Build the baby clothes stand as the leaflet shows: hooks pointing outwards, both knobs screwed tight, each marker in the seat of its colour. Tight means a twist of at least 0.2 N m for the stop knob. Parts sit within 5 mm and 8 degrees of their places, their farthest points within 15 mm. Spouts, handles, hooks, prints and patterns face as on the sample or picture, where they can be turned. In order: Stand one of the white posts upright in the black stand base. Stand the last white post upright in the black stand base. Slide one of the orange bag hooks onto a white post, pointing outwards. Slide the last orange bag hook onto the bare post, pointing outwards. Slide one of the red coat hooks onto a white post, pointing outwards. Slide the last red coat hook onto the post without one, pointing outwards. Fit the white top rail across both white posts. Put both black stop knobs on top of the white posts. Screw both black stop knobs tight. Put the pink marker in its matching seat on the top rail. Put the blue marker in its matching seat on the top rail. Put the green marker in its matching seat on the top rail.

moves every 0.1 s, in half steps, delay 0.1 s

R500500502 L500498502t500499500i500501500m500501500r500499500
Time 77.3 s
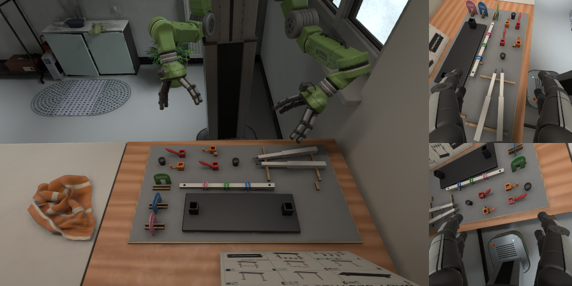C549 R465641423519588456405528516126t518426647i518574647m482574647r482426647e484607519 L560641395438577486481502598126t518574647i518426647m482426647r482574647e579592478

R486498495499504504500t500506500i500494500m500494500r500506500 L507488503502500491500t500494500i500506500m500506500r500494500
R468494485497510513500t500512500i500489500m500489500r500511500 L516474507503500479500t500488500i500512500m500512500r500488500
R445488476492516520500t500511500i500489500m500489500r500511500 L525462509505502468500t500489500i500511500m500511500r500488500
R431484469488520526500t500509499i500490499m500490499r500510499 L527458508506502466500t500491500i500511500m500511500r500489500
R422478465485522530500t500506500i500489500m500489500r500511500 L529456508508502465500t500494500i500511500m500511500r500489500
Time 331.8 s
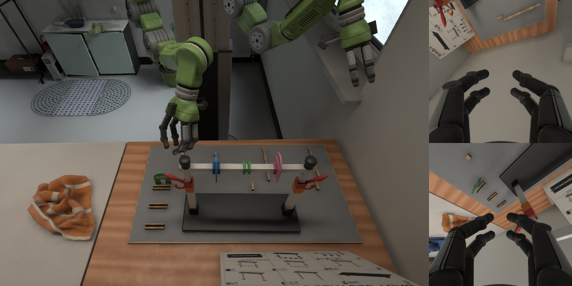C549 R467631359473589464570493429021t518481646i518519647m482518646r482482646e450596448 L603595392537582455542529586040t518528646i518472646m482473646r482528646e545597463

R457550518507538494500
R460554515505536495500
R462556515505536495500
R466558514507536494500
R468560514507538494500
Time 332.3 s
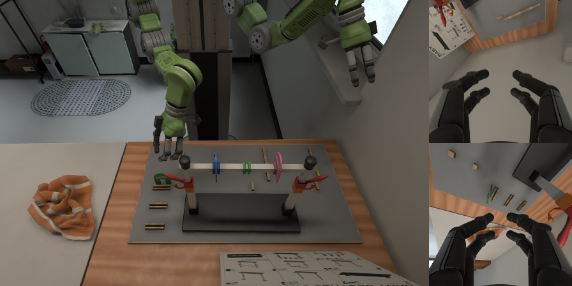C549 R457645363467592480543495410021t518481646i518519647m482518646r482482646e447597446 L603595392537582455542529586040t518528646i518472646m482473646r482528646e545597463

R470560511507538494500
R474562510505536495500
R479558509504534493500
R485552508503526495500
R491542504501516498500
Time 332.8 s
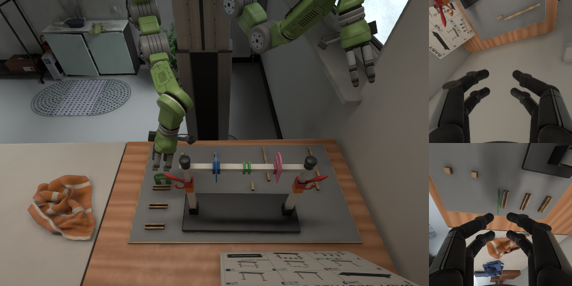C549 R450661366468595496511499401021t518481646i518519647m482518646r482482646e446598442 L602595392537582455542529586040t518528646i518472646m482473646r482528646e545597463

R493532504502508500500
R497522503500502498500
R499514502
hold
hold
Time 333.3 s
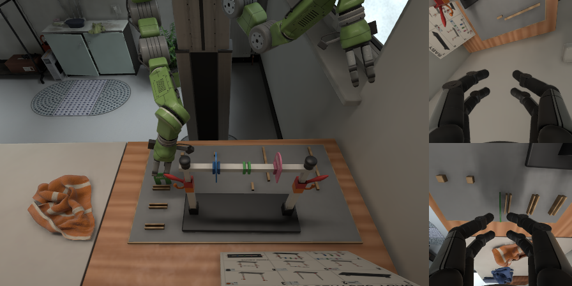C549 R449667366469595498507500400021t518481646i518519647m482518646r482482646e446599441 L603595392537582455542529586040t518528646i518472646m482473646r482528646e545597463

hold
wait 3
Re501508496
R500500502
hold
hold
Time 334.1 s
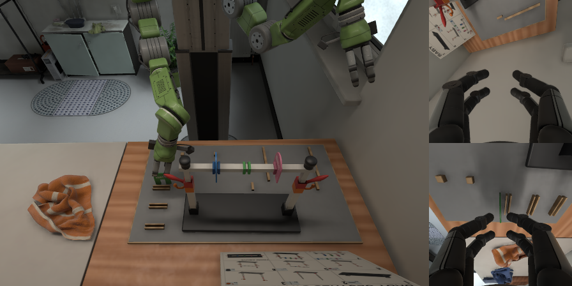C549 R450668366469595498507500400021t518481646i518519647m482518646r482482646e446600441 L602595392537582455542529586040t518528646i518472646m482473646r482528646e545597463

hold
R498514500
R496532501
R496538501500502500500
R499534502t500502500i500497500m500498500r500502500
R499526502500500500500i500496499m500497499r500503499
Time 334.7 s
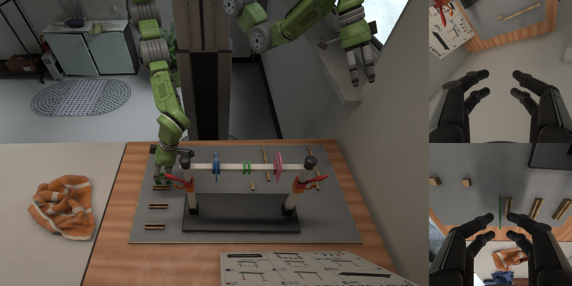C549 R449674366469595498506500400020t518482646i518518647m482518646r482482646e446601440 L602595392537582455542529586040t518528646i518472646m482473646r482528646e545597463

R499520502t500507497i500489496m500489496r500511496
Rt500501500i500499500m500499500r500501500
Rt500505499i500493498m500493498r500507498
Rt500498502i500503502m500503502r500497502
Rt500501500i500498500m500498500r500502500
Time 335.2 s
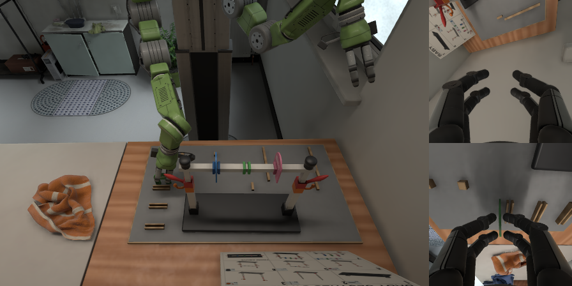C549 R449677366469595498506500400008t518487646i518511645m482511645r482489645e446601439 L603595392537582455542529586040t518528646i518472646m482473646r482528646e545597463

Rt500506498i500491497m500491497r500509497
Rt500504500i500497501m500498501r500502501
R500500502t500502501i500499502m500499502r500501502
Rt500499500i500499500m500499500r500501500
R499500502t500506497i500489495m500489495r500511495
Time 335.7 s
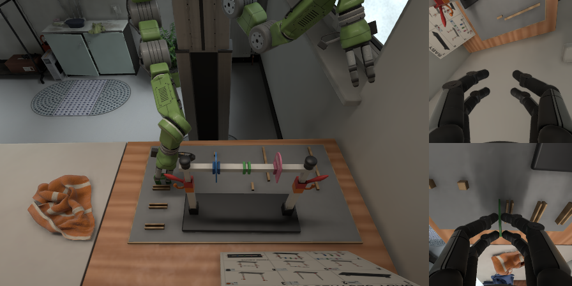C549 R449677366469595498506500400003t518489646i518508646m482509646r482491646e446601439 L603595392537582455542529586040t518528646i518472646m482473646r482528646e545597463

Rt500515493i500478489m500478489r500521489
Rt500516493i500479489m500478489r500522489
hold
R499490502
R499482502
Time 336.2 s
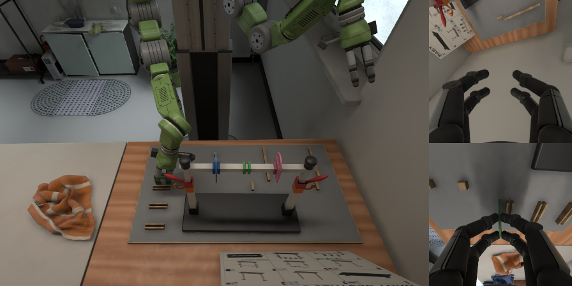C549 R449677366469595498506500400000t518492645i518506645m482507645r482493645e446601439 L602595392537582455542529586040t518528646i518472646m482473646r482528646e545597463

R499474502
R499470502
R500468500
R498470500
R499476502
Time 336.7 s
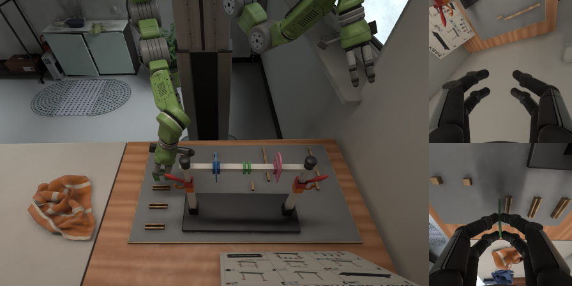C549 R449670366469595498506500400000t518492645i518506645m482507645r482493645e446600440 L602595392537582455542529586040t518528646i518472646m482473646r482528646e545597463

R499480502
hold
hold
R499498502
hold
R499494502
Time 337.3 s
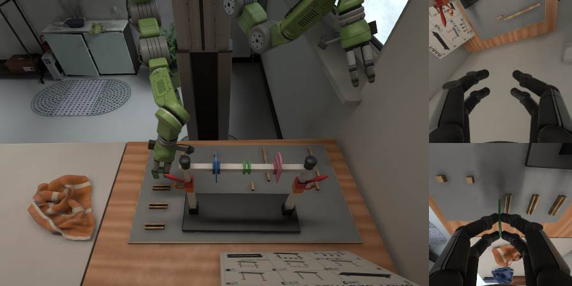C549 R449667366469595498506500400000t518492645i518506645m482507645r482493645e446599441 L602595392537582455542529586040t518528646i518472646m482473646r482528646e545597463

R500474500500498500500
R506450499500494500500
R519426493500482500500
R531410491500470500500
R540398486500462500500
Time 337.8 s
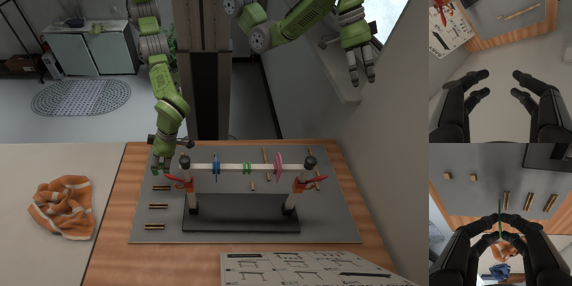C549 R452656365469595495515500401000t518492645i518506645m482507645r482493645e447595441 L602595392537582455542529586040t518528646i518472646m482473646r482528646e545597463

R544398486500460500500
R545396481500460500500
R543396482500460500500
R543396484502460500500
R545396483502460500500
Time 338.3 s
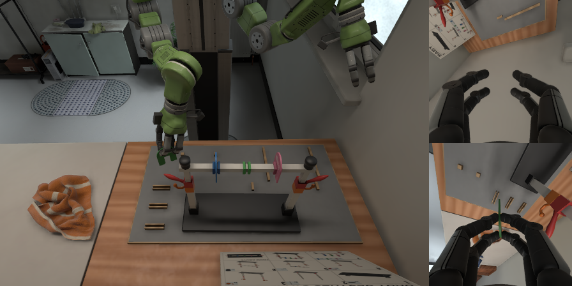C549 R464630360473595484548500412000t518492645i518506645m482507645r482493645e451586439 L603595392537582455542529586040t518528646i518472646m482473646r482528646e545597463

R543398484500460500500
R543396484500460500500
R545398483500460500500
R549398480500460498500
R559410478500460498500
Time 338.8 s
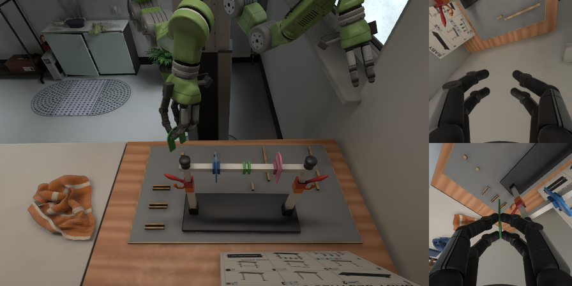C549 R476604355480595476576500435000t518492645i518506645m482507645r482493645e457573433 L603595392537582455542529586040t518528646i518472646m482473646r482528646e545597463

R571426471500460498500
R586456465500460500500
R596482461500460500500
R600508460498460499500
R596524461498460499500
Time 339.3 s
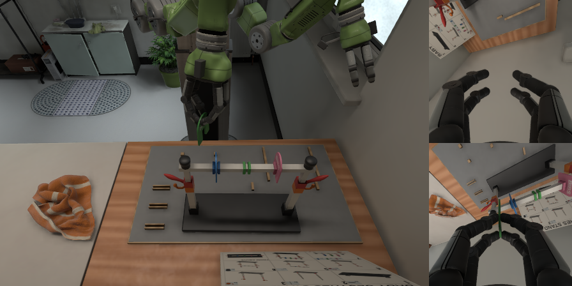C549 R497591346489595472594501466000t518492645i518506645m482507645r482493645e469563424 L603595392537582455542529586040t518528646i518472646m482473646r482528646e545597463

R584530466498462499500
R571530471498468499500
R551532480497476497500
R532532488497482497500
R515532494498490499500
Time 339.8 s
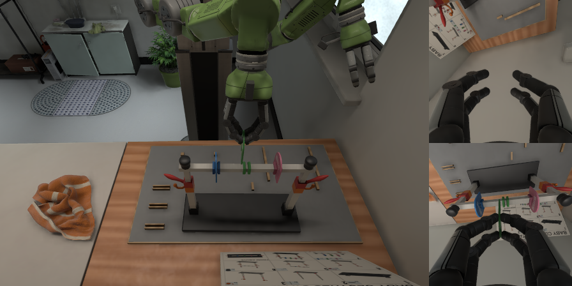C549 R517598338498595469600500493000t518492645i518506645m482507645r482493645e476562419 L603595392537582455542529586040t518528646i518472646m482473646r482528646e544597463

R506526499
R500516502
hold
hold
R497498503
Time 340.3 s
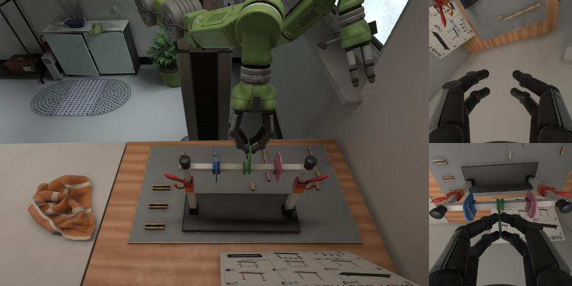C549 R519603338499595468600500496000t518492645i518506645m482507645r482493645e476563419 L603595392537582455542529586040t518528646i518472646m482473646r482528646e544597463

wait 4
R497498503
hold
hold
R497504505
R497512505501500498500
R499516504
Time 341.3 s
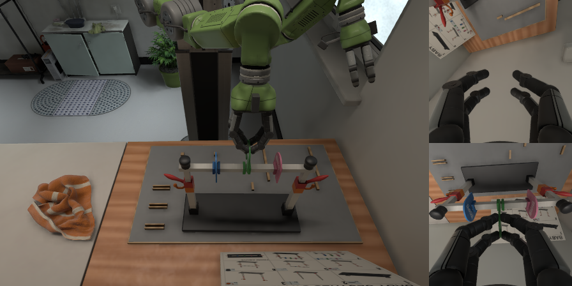C549 R518604338500595469600499496000t518492645i518506645m482507645r482493645e476564419 L603595392537582455542529586040t518528646i518472646m482473646r482528646e544597463

R499516502
R499516502
R497516503
R497510503
hold
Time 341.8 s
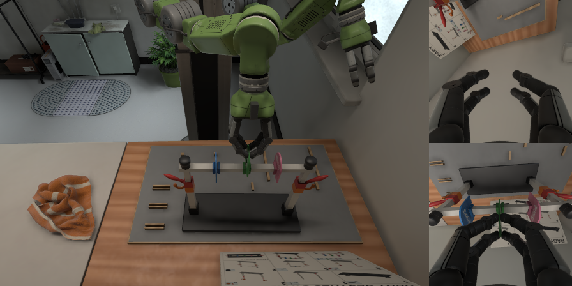C549 R518609338500595469600499496000t518492645i518506645m482507645r482493645e475566419 L603595392537582455542529586040t518528646i518472646m482473646r482528646e544597463

hold
hold
hold
hold
R499510502
R499520502
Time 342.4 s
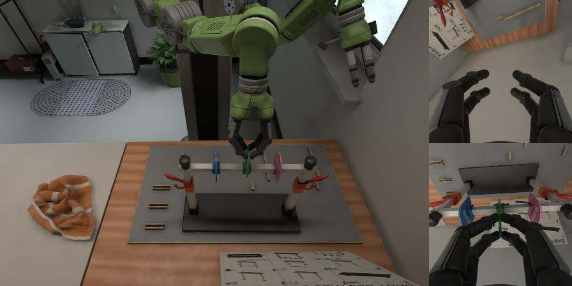C549 R519609338500595469600499496000t518492645i518506645m482507645r482493645e475567419 L603595392537582455542529586040t518528646i518472646m482473646r482528646e544597463

R497524505
R497520503
R497518503
R497514503t500511495i500485493m500484492r500516492
Rt500504499i500495498m500494498r500506498
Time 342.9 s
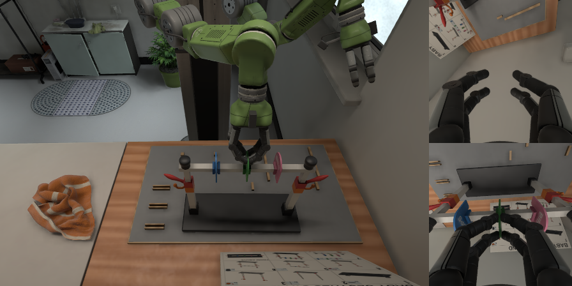C549 R518615338500595469600499496000t518492645i518506645m482507645r482493645e475569420 L603595392537582455542529586040t518528646i518472646m482473646r482528646e544597463

Rt500499500i500501500m500501500r500499500
Rt500499500m500501500r500499500
Rt500498499i500501499m500502499r500499499
Rt500498499i500502499r500498499
Rt500494500i500508500m500507500r500494500
